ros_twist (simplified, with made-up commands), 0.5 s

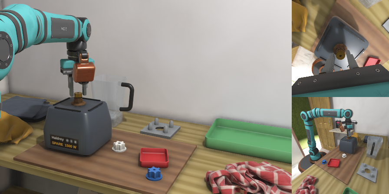R 711 -108 214, 0 0 -100, 42 -91 0, 36. Camera -452 -322 539, 96 -3 -28, -2 -100 3

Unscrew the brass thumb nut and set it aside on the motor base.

twist: {linear: {x: 0.000, y: 0.000, z: -0.001}, angular: {x: 0.00, y: -0.01, z: 0.97}}
gripper: {position: 0.022}
